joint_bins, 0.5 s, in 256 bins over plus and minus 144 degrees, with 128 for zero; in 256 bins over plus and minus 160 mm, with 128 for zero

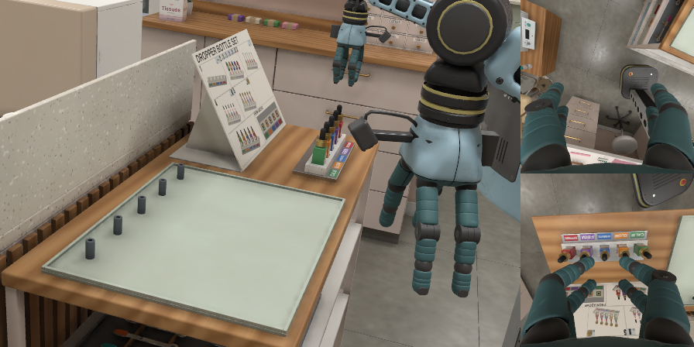R joints 87 118 -73 97 -86 105 92, 233 -616 1086, 0 1 -100, 37 93 1, 32, tips 19 -24 131, 19 24 131, -19 24 131, -19 -24 132. L joints 155 86 -127 112 -75 115 -62, 357 403 1162, 0 0 -100, 0 -100 0, 112, tips 19 66 131, 19 -66 131, -19 -66 131, -19 66 131. Torso joints 729. Base. Camera 585 973 1459, -10 -92 -38, -99 6 10

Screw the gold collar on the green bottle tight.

127 128 129 128 128 128 128 86 128 120 128 128 135 128 128 135 128 128 121 128 128 128 128 128 128 128 128 255 128 128 128 128 128 128 128 128 128 128 128 128 128 128 128 128
